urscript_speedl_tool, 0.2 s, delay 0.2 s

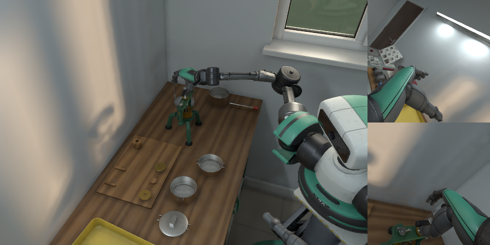R -14 788 1181, -27 90 33, -63 -43 65, 63, tips 12 7 124, 24 84 125, 7 85 125, -10 41 66, -22 39 60. L 127 529 306, -73 4 68, 68 15 72, 96, tips 15 12 123, 21 -106 124, 4 -106 125, -13 -107 122, -28 -104 102. Base. Camera 1068, 0 64 76, 100 0 0

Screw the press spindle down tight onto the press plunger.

speedl(in_tool([-0.074, 0.096, 0.054, -0.01, 0.05, -0.06]), a=5) # right
rq_move(91) # right
set_thumb([0.003, 0.006, 0.000]) # right
set_index([0.000, 0.000, 0.000]) # right
set_middle([0.000, 0.000, 0.000]) # right
set_ring([0.000, 0.000, 0.000]) # right
set_little([0.000, 0.000, 0.000]) # right
speedl(in_tool([0.000, 0.000, 0.000, 0.00, 0.00, 0.00]), a=5) # left
rq_move(0) # left
set_thumb([0.000, 0.000, 0.000]) # left
set_index([0.000, 0.000, 0.000]) # left
set_middle([0.000, 0.000, 0.000]) # left
set_ring([0.000, 0.000, 0.000]) # left
set_little([0.000, 0.000, 0.000]) # left
set_base([0.000, 0.000, 0.00])
